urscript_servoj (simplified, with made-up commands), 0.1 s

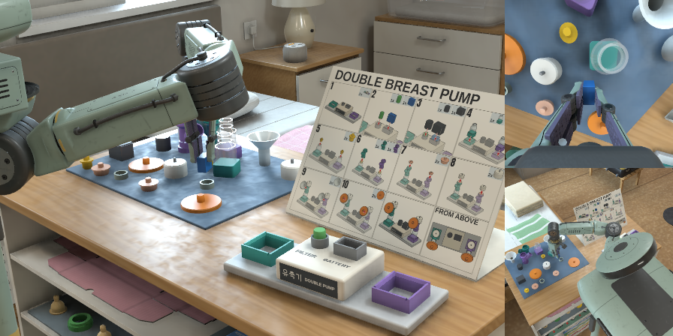R joints 51 106 -85 110 107 -89 34, 682 48 76, 0 1 -100, 44 -90 0, 19. Torso joints 618. Base. Camera -326 -1173 634, 64 68 -35, 71 -70 -5
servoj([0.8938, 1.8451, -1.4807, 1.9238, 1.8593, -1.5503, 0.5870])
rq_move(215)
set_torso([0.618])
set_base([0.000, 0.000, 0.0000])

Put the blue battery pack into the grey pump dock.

servoj([1.0150, 1.8477, -1.4276, 1.9533, 1.8866, -1.5964, 0.3953])
rq_move(235)
